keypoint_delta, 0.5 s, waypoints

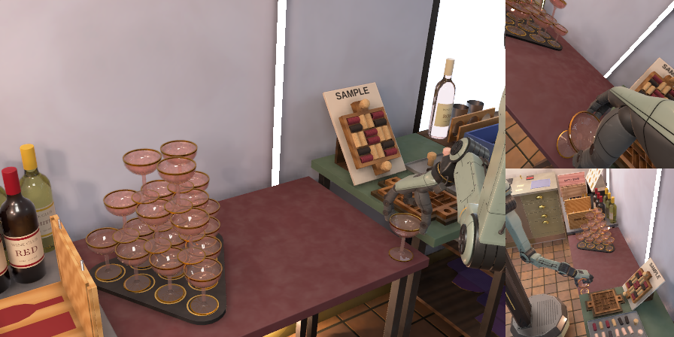R 423 788 1271, 0 100 0, -69 0 73, 78, tips 19 8 149, 31 105 150, 8 105 150, -13 48 76. Base. Camera 1638, 1 45 89, 100 -2 0

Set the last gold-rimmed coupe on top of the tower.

R481452499490500513509499490t501513500i499492500m500494500r500501495 B500500500
